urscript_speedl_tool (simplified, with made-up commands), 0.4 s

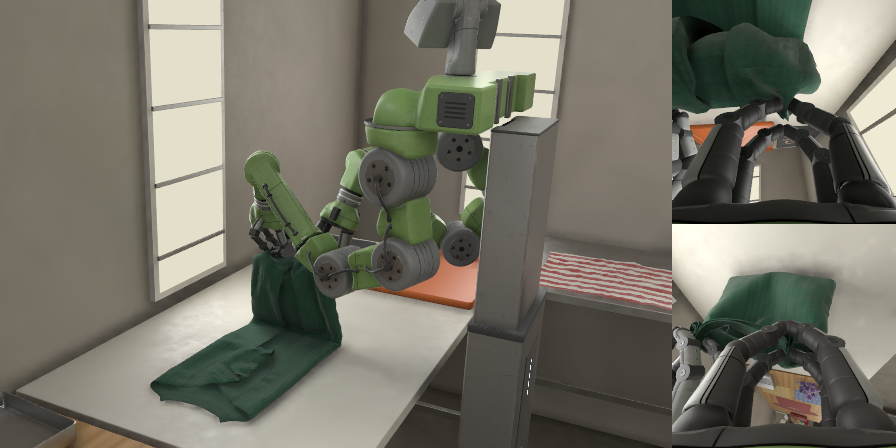R -16 560 1609, -38 91 -16, 83 26 -49, 0, tips 18 -2 147, 18 7 148, -18 12 145, -18 -5 145. L -137 548 1661, 7 88 47, -92 -12 37, 1, tips 18 8 146, 18 -8 144, -18 -5 147, -18 4 147. Base. Camera 779, 1 28 96, 100 -3 0

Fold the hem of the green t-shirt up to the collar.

right: speedl(in_tool([-0.002, 0.000, 0.002, 0.00, 0.00, 0.00]), a=5)
right: rq_move(254)
right: set_thumb([0.000, 0.000, 0.000])
right: set_index([0.000, 0.000, 0.000])
right: set_middle([0.000, 0.000, 0.000])
right: set_ring([0.000, 0.000, 0.000])
left: speedl(in_tool([0.002, 0.000, -0.001, 0.00, 0.00, 0.00]), a=5)
left: rq_move(255)
left: set_thumb([0.000, 0.000, 0.000])
left: set_index([0.000, 0.000, 0.000])
left: set_middle([0.000, 0.000, 0.000])
left: set_ring([0.000, 0.000, 0.000])
set_base([0.014, 0.253, -0.006])
